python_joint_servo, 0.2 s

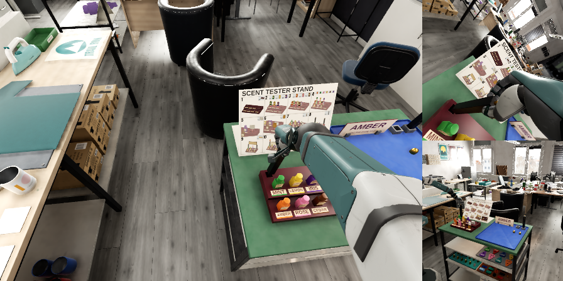R joints -77 29 94 18 -20, 202 615 227, 21 1 -98, -5 100 0, 19, tips 15 29 124, 21 63 125, 4 64 125. Torso joints 692. Base. Head 87 53. Camera -56 248 776, 3 61 -80, 100 -5 0
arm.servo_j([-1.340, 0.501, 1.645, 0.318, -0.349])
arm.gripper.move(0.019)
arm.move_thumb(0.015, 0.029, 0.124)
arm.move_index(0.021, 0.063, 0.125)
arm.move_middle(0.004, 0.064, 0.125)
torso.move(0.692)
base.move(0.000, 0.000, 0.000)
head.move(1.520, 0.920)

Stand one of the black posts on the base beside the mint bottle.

arm.servo_j([-1.341, 0.515, 1.661, 0.286, -0.348])
arm.gripper.move(0.004)
arm.move_thumb(0.017, 0.045, 0.120)
arm.move_index(0.021, 0.053, 0.122)
arm.move_middle(0.004, 0.059, 0.123)
